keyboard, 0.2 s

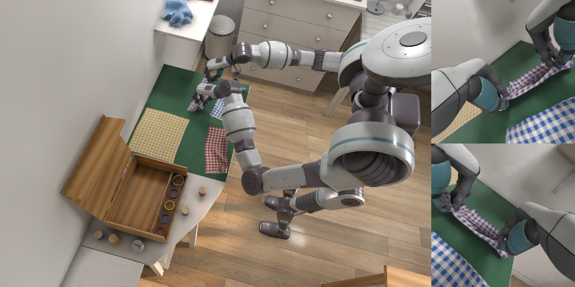R 89 1278 1125, -10 99 1, -98 -10 16, 0, tips 22 48 154, 30 65 155, 6 61 155. L 44 1278 969, -9 99 5, 91 11 -40, 0, tips 20 -46 154, 31 -64 155, 5 -68 154. Base. Camera 1328, 8 87 49, 100 -9 0

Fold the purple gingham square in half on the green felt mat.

R> a3 r10 w1 j3 L> a3 r10 w1 i1 j3 x1
